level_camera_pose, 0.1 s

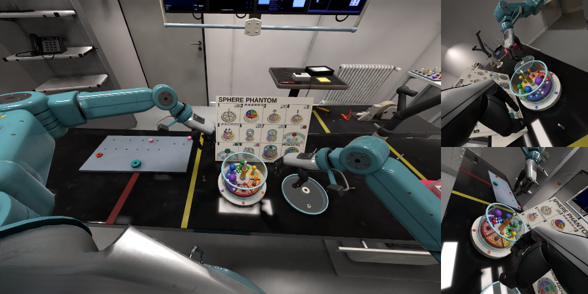R 225 430 276, -1 100 -1, -66 1 75, 46, tips 15 16 125, 21 77 126, 4 77 125. L -56 394 394, 1 100 0, -100 1 -6, 9, tips 16 -30 124, 15 -64 126, 7 -43 74. Base. Head 23 45. Camera 561, 0 71 71, 100 0 0
R556608319499600499434501575046t500500500i500500500m500500500 L486598349501600500400501494009t500500500i500500500m500500500 B500500500 E500500

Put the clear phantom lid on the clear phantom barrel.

R566612321500600499427500568046i500501500m501500500 L480596348501600500406501465009
